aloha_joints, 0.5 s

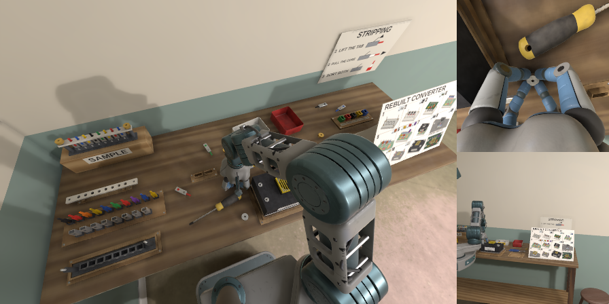R joints -50 -52 27 110 0 42 -16, 86 491 17, 0 0 -100, -48 88 0, 18, tips 0 -19 155, 18 0 155, 0 18 155, -18 0 156. Torso joints 578. Base. Head 70 58. Camera -36 228 696, 18 50 -85, 94 -34 0
[-0.872, -0.915, 0.479, 1.926, -0.004, 0.734, -0.279, 0.11, 0.000, -0.019, 0.155, 0.018, 0.000, 0.155, 0.000, 0.018, 0.155, -0.018, 0.000, 0.156, 0.578, 0.000, 0.000, 0.000, 1.220, 1.012]

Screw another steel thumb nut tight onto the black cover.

[-0.868, -0.918, 0.419, 1.917, -0.005, 0.803, -0.314, 0.02, 0.000, 0.002, 0.143, -0.013, 0.000, 0.134, 0.000, -0.014, 0.134, 0.013, 0.000, 0.135, 0.578, 0.000, 0.000, 0.000, 1.219, 1.012]
